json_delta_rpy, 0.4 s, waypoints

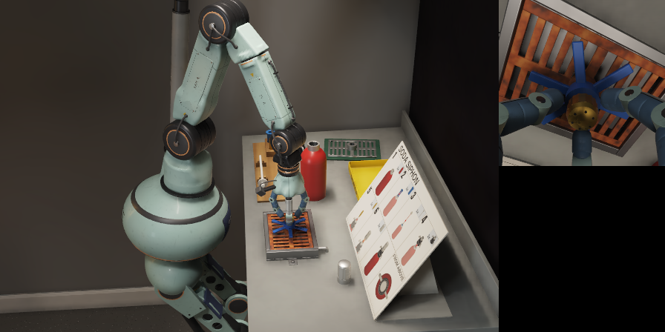R 252 -160 82, 0 0 -100, 7 100 0, 37, tips 0 -26 146, 23 13 147, -23 13 147. Base. Camera 169 -1586 1124, -1 85 -52, 100 -1 -5

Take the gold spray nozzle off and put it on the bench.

{"arm": {"position": {"x": 0.1, "y": -0.1, "z": 0.0}, "rotation": {"roll": 0.0, "pitch": 0.0, "yaw": -48.5}, "thumb": {"thumb_x": 0.0, "thumb_y": -0.5, "thumb_z": 0.0}, "index": {"index_x": -0.2, "index_y": 0.0, "index_z": 0.0}, "middle": {"middle_x": 0.2, "middle_y": 0.0, "middle_z": 0.0}}, "base": {"forward": 0.1, "left": -0.1, "turn_left": 0.0}}
